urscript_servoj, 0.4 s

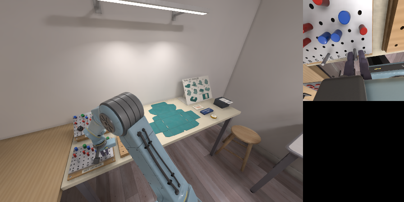R joints -32 31 -1 107 -12 49 18, 476 252 31, 0 0 -100, 0 -100 0, 11. Torso joints 419. Camera 22 147 609, 79 -36 -50, -42 -91 0
servoj([-0.5552, 0.5352, -0.0142, 1.8712, -0.2151, 0.8529, 0.3112])
rq_move(215)
set_torso([0.419])

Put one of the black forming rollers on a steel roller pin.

servoj([-0.5592, 0.5059, -0.0150, 1.8523, -0.2317, 0.9092, 0.2984])
